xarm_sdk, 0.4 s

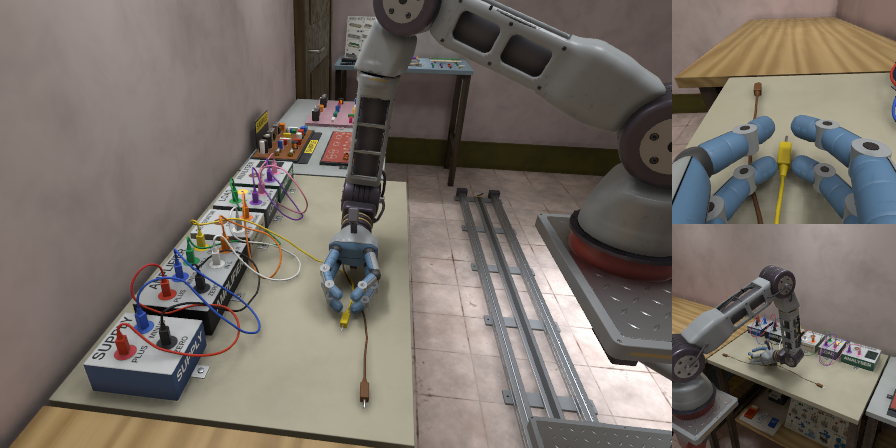R 699 70 36, 2 95 -31, 100 -2 0, 12, tips 18 -14 147, 18 14 146, -18 14 146, -18 -14 146. Base. Camera 659 655 514, 9 -86 -49, -99 -11 2
arm.set_servo_cartesian([698.7, 70.3, 36.0, -179.7, -72.2, 88.5])
arm.set_gripper_position(79)
arm.move_thumb(18.3, -14.2, 146.8)
arm.move_index(18.4, 13.6, 146.4)
arm.move_middle(-18.4, 13.8, 146.4)
arm.move_ring(-18.4, -13.7, 146.3)
base.move(0.0, 0.0, 0.0)

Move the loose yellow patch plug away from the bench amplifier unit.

arm.set_servo_cartesian([702.8, 69.9, 29.7, -179.8, -72.1, 88.5])
arm.move_thumb(18.3, -14.4, 146.7)
arm.move_index(18.4, 13.9, 146.6)
arm.move_middle(-18.4, 14.5, 146.1)
arm.move_ring(-18.4, -13.8, 146.1)
